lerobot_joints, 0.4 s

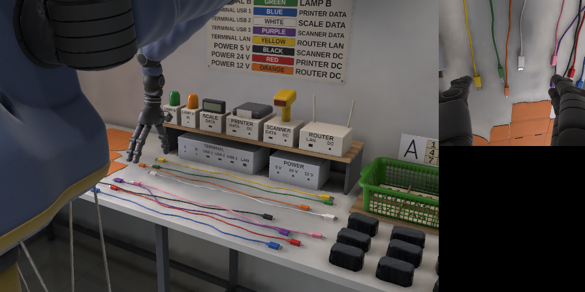R joints 100 3 -127 88 -54 20 3, 724 105 66, -16 2 -99, -98 14 16, 152, tips 0 -92 177, 15 90 178, -15 90 178. Torso joints 781. Base. Camera -550 -763 662, 85 39 -35, 42 -91 0
{"j1.pos": 99.7, "j2.pos": 3.0, "j3.pos": -126.6, "j4.pos": 87.8, "j5.pos": -54.1, "j6.pos": 19.7, "j7.pos": 3.1, "grip.pos": 100, "thumb_x.pos": 0.0, "thumb_y.pos": -91.9, "thumb_z.pos": 176.6, "index_x.pos": 15.2, "index_y.pos": 90.0, "index_z.pos": 178.2, "middle_x.pos": -15.2, "middle_y.pos": 90.0, "middle_z.pos": 178.2, "t1.pos": 781.3, "forward.pos": 0.0, "left.pos": 0.0, "turn_left.pos": 0.0}

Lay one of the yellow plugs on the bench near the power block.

{"j1.pos": 100.9, "j2.pos": 4.2, "j3.pos": -127.3, "j4.pos": 90.9, "j5.pos": -50.7, "j6.pos": 15.6, "j7.pos": -3.3, "grip.pos": 91, "thumb_x.pos": 0.0, "thumb_y.pos": -82.0, "thumb_z.pos": 177.9, "index_x.pos": 15.2, "index_y.pos": 78.7, "index_z.pos": 179.1, "middle_x.pos": -15.2, "middle_y.pos": 78.8, "middle_z.pos": 179.1, "t1.pos": 781.3, "forward.pos": 0.0, "left.pos": 0.0, "turn_left.pos": 0.0}
